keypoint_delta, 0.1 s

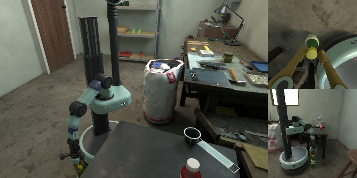R -347 946 666, 0 100 0, 5 0 100, 38. Camera 1167, 0 49 87, 100 0 0

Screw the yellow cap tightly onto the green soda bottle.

R501495500
